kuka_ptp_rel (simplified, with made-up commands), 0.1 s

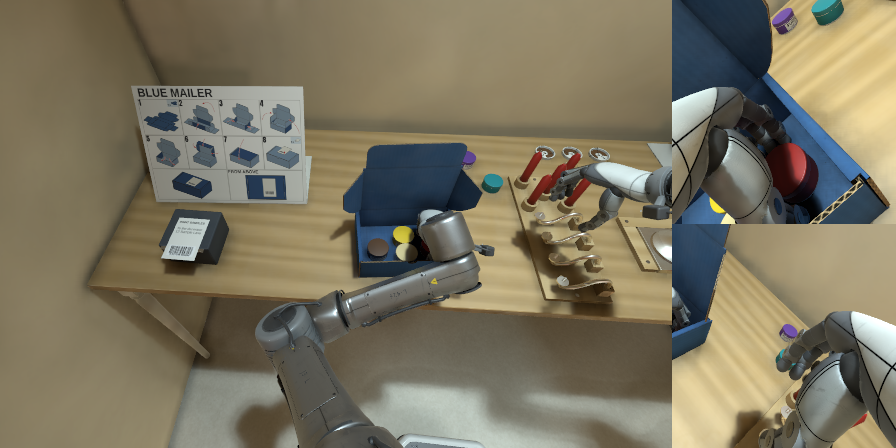R joints 62 59 -53 129 54 -72 61, 611 -116 196, 4 12 -99, 91 39 9, 61, tips 12 12 134, 25 90 135, 7 90 135, -12 90 132. L joints 38 35 -48 118 20 -92 63, 614 123 23, 0 0 -100, -100 4 0, 63, tips 12 -11 134, 25 -91 135, 7 -90 135, -11 -91 132. Torso joints 597. Base. Camera 139 299 743, 58 7 -81, 10 -99 -1

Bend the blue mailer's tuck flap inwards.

R: PTP_REL {A1 0.20, A2 -0.74, A3 -0.20, A4 0.65, A5 -1.43, A6 -0.76, A7 1.30}
R: GRIP(61.3)
L: PTP_REL {A1 0.50, A2 0.10, A3 0.47, A4 0.63, A5 0.66, A6 -0.93, A7 -0.01}
L: GRIP(63.9)
